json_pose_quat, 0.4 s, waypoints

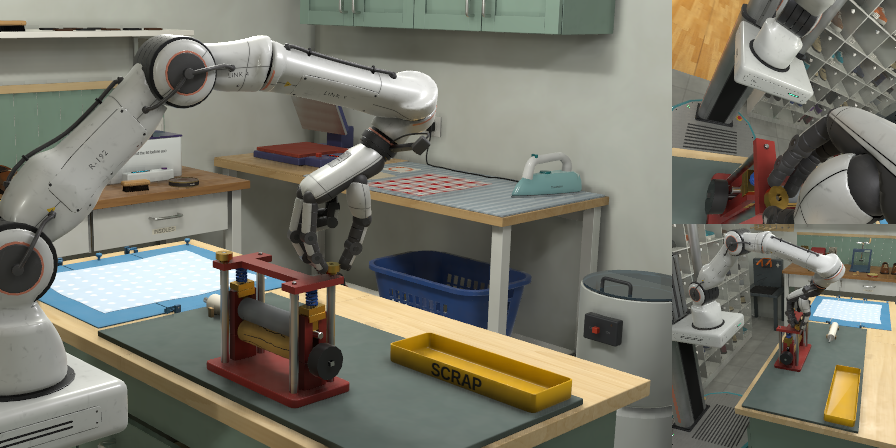R 576 -111 240, 1 1 -100, -87 50 0, 20, tips 22 45 176, 34 86 178, 8 87 178, -14 57 88, -30 57 79. Base. Camera -561 -1324 660, 67 71 -21, 73 -68 1
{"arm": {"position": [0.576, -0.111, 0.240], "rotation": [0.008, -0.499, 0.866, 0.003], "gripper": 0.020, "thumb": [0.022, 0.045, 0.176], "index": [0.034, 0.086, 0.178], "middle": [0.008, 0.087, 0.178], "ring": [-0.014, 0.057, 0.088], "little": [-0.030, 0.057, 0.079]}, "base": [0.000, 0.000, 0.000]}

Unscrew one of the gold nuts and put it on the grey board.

{"arm": {"position": [0.575, -0.110, 0.241], "rotation": [0.006, -0.712, 0.702, 0.001], "gripper": 0.005, "thumb": [0.023, 0.059, 0.172], "index": [0.033, 0.080, 0.176], "middle": [0.009, 0.079, 0.175], "ring": [-0.014, 0.059, 0.081], "little": [-0.030, 0.058, 0.075]}}
